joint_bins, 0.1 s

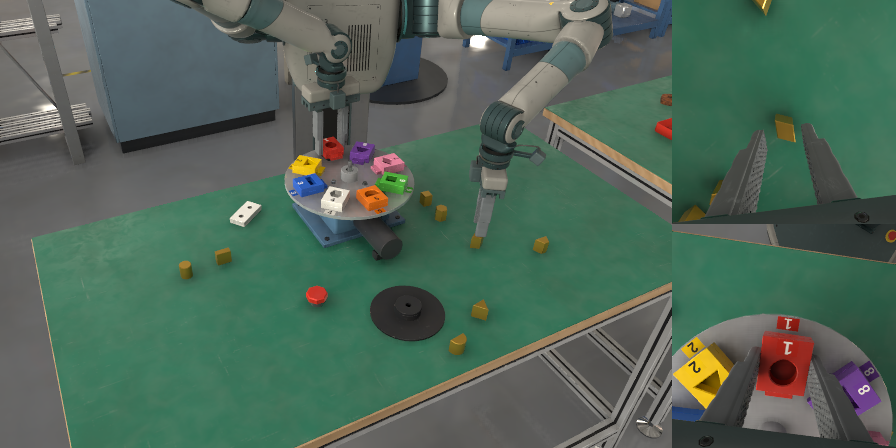R joints 122 19 -115 138 -77 59 90, 368 -60 956, -1 0 -100, -33 94 0, 48. L joints 107 40 -121 101 -80 68 -49, 615 254 881, 0 0 -100, 97 -24 0, 38. Torso joints 658. Base. Camera 1648 -222 1717, -78 11 -61, 13 99 2

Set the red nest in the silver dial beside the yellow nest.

128 126 128 129 126 128 131 75 128 128 128 128 128 128 128 75 128 128 128 128
